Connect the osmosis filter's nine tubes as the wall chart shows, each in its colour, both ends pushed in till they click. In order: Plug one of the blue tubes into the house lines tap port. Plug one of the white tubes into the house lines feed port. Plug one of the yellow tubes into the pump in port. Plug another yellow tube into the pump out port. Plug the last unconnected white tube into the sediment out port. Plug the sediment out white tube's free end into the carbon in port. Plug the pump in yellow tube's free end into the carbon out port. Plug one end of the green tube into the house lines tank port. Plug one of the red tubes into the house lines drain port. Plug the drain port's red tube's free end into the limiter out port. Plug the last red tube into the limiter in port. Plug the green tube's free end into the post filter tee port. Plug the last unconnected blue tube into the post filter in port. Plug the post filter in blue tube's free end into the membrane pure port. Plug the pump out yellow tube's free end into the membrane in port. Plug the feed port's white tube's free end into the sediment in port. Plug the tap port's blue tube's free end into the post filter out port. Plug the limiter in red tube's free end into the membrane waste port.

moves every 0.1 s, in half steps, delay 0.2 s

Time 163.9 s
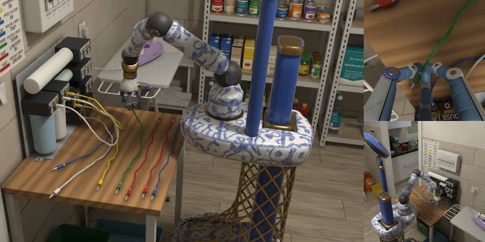C528 R447742735497600501421499438002t500487647i508505645m497504642e484627681

R457498488501466503500
R456500490501464503500
R458504491502464501500
R458508494502466501500
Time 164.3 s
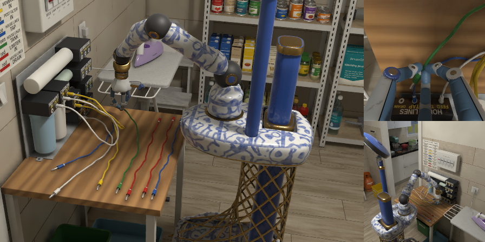C528 R438742732496600501440499420002t500487647i508505645m497504642e482629681

R460514495502466501500
R463520502502468501500
R462524506501474503500
R464524507501482503500t500511495i490494494m505495497
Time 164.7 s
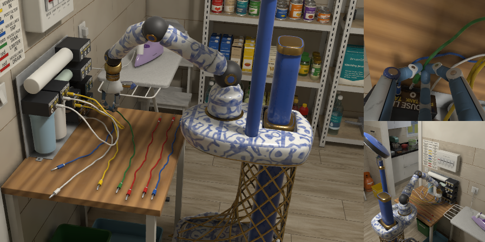C528 R429745730496600501464500407002t500487647i508505645m497504642e479634684

R467522507500488500500t500513493i487492492m507493495e482536509
R472516506500494500500t500512494i489493493m505494496
R481510504t500510495i491494495m504495498
R489504502
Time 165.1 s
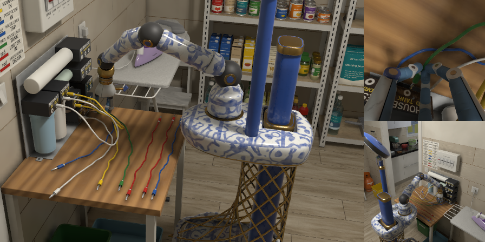C528 R421750732496600501476499403002t500487647i508505645m497504642e475642687

hold
hold
Rm504495497
hold
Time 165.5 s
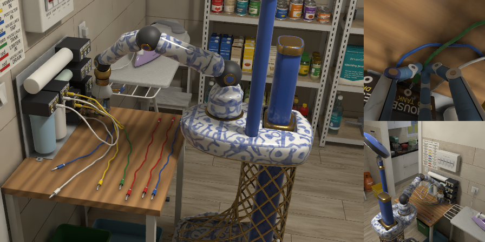C528 R419751732495600501476499403002t500487647i508505645m497504643e474643688

R497500501500498500500t500513494i488493493m506494496
R493500503502496501500i488493492m507494495
R489500505501496503500t500513493
R485500504501496503500t500513493m507493495
R485500504502496501500i487492492
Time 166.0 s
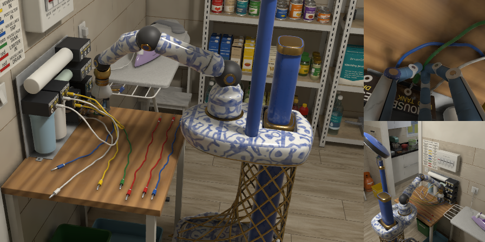C528 R418751732494600501478500402002t500487647i508505645m497504643e474643688

R485500504
R483500503
R481498504
R482498502
